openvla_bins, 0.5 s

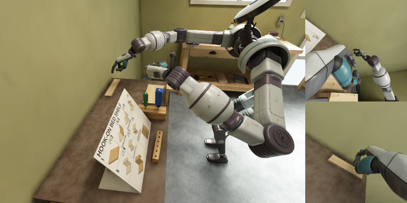R -241 -237 1208, -10 77 63, -99 -15 3, 0, tips 45 95 117, 40 136 150, 8 50 80. L 26 -216 861, 14 -54 83, 95 -17 -27, 4, tips 24 -41 133, 27 -76 135, 9 -54 93. Base. Camera 727, 1 -78 -62

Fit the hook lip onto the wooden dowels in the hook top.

111 160 158 128 128 128 0 128 128 128 128 128 128 128 128 128 128 128 128 128 128 128 9 128 128 128 128 128 128 128 128 128 128 128 128
